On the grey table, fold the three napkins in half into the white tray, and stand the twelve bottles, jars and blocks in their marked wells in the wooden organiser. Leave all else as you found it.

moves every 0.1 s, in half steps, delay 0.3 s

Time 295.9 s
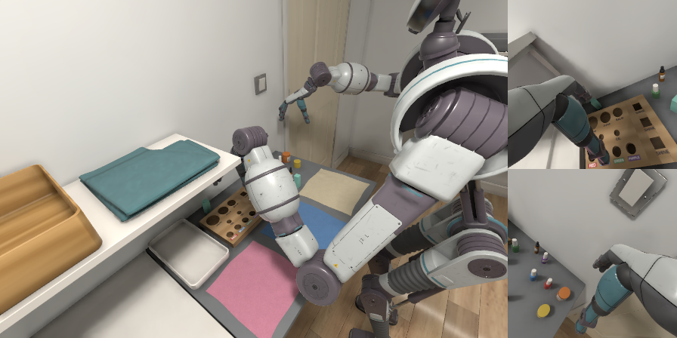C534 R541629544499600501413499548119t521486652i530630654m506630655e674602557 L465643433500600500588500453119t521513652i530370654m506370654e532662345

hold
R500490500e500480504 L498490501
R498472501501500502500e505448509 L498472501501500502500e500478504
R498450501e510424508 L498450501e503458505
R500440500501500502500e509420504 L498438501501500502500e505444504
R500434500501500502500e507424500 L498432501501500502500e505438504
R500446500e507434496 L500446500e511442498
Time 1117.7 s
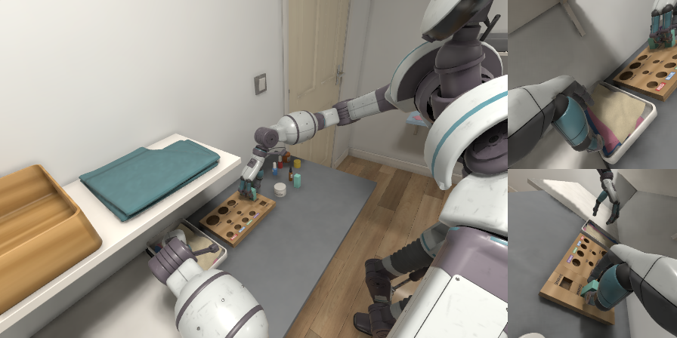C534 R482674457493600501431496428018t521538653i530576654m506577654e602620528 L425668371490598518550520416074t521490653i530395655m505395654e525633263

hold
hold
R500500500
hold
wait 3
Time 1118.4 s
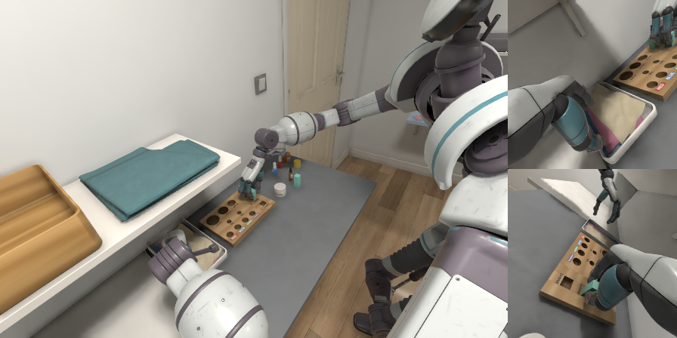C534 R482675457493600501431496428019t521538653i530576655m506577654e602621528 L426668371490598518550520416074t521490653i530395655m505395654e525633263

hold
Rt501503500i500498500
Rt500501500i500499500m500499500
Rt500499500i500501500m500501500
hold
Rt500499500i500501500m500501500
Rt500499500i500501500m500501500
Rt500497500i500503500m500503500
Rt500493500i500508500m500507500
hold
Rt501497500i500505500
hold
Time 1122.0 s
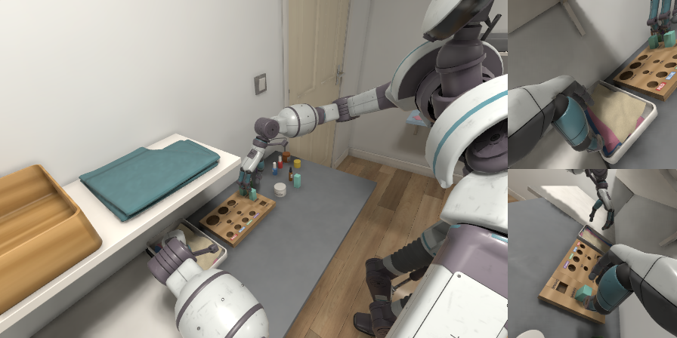C534 R483663458493600501431496428039t521528653i530588655m505588654e603617531 L425668371490598518550520416074t521490653i530395655m505395654e527633265

L481498488 B493491500
L479498485 B492490500
L478500483 B491489500
L478500483 B491489500
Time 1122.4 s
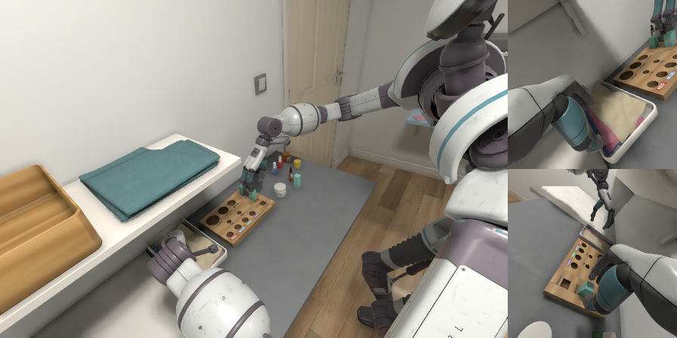C534 R487663460493600501431496428039t521528653i530588655m505588654e607617533 L425668370490598518550520416074t521490653i530395655m505395654e529632267

L475500482 B491488500
L472500482 B490488500
L472500482 B490487500
L472498482 B490487500
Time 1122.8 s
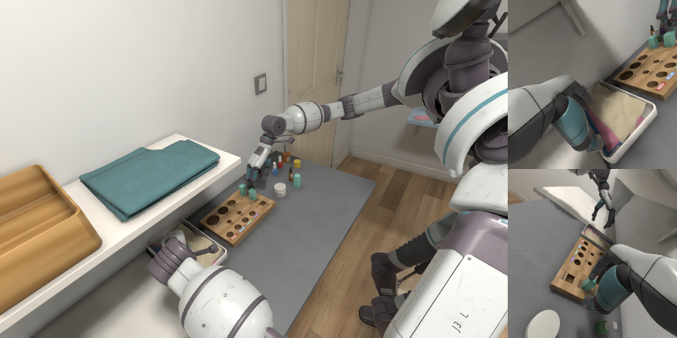C534 R492663463493600501431496428039t521528653i530588655m505588654e612617537 L425668370490598518550520416074t521490653i530395655m505395654e532631272

L472498482 B490487500
L471500480 B489487500
L471500480 B489486500
L471500480 B489486500
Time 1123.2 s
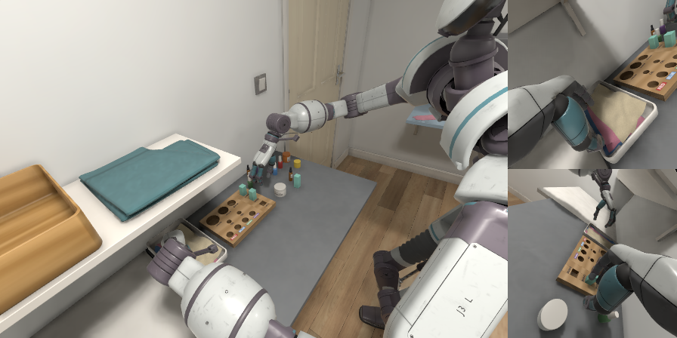C534 R497663468493600501431496428039t521528653i530588655m505588654e617617541 L425668370490598518550520416074t521490653i530395655m505395654e536630277

L471500480 B489486500
L471500480 B489487500
L471500480 B489487500
L473500479 B490487500
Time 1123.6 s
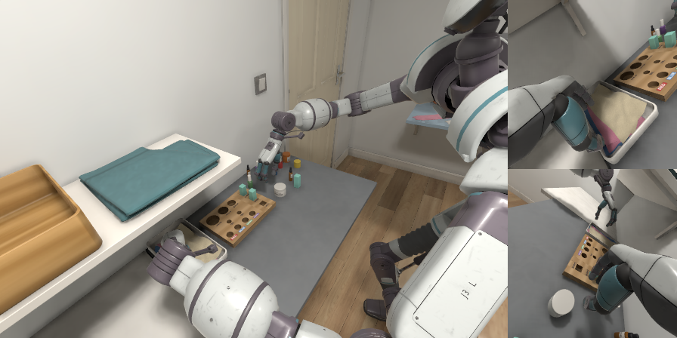C534 R503663472493600501431496428039t521528653i530588655m505588654e623617545 L425668370490598518550521416074t521490653i530395655m505395654e539628284

L474500481 B490487500
L473500484 B491488500
L476500484 B491489500
L478500483 B491489500
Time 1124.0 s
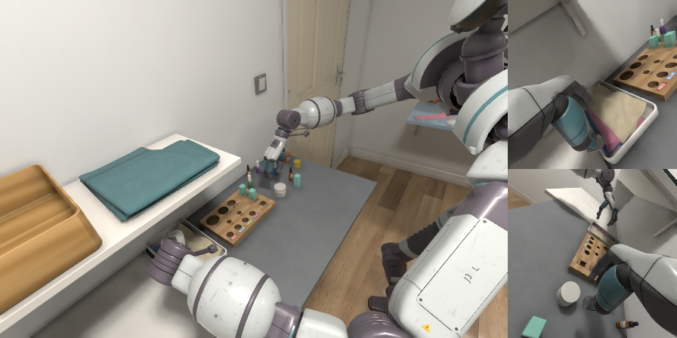C534 R509663476493600501431496428039t521528653i530588655m505588654e629617549 L425668370490598518550520416074t521490653i530395655m505395654e542627290

L478500483 B492490500
L479500485 B492490500
L481500488 B493491500
L484502489 B494492500
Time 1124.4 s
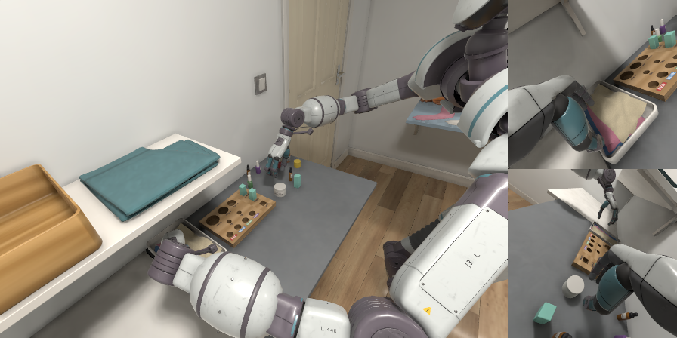C534 R514663479493600501431496428039t521528653i530588655m505588654e634617553 L425668370490598518550520416074t521490653i530395655m505395654e545626296

L484498489 B495493500
L486500490 B495494500
L489502493 B496495500
L492502495 B497496500
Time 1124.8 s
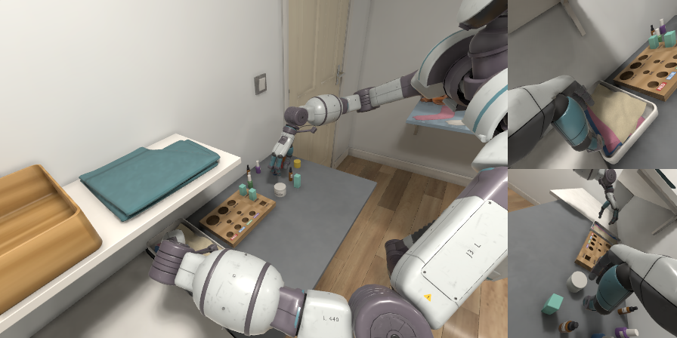C534 R518663482493600501431496428039t521528653i530588655m505588654e637617555 L425668370490598518550520416074t521490653i530395655m505395654e546624300

L493500497 B497497500
L495500496
L498500497
hold
